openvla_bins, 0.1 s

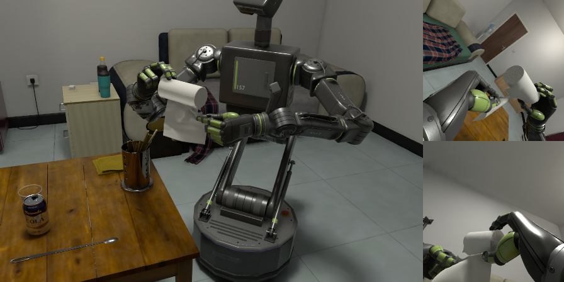R -110 -148 966, 59 46 -66, 1 -82 -57, 51, tips 15 10 124, 24 74 125, 7 77 126, -10 43 56, -22 42 51. L -25 -59 959, -90 -21 38, 43 -44 79, 0, tips 15 -39 125, 18 -52 126, 6 -45 63, -10 -43 56, -22 -42 51. Camera 1323, 5 -90 -43

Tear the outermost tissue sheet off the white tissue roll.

130 120 123 122 135 121 94 128 128 128 128 128 128 128 128 128 128 128 128 128 128 128 131 116 119 122 135 122 1 128 128 128 128 128 128 128 128 128 128 128 128 128 128 128
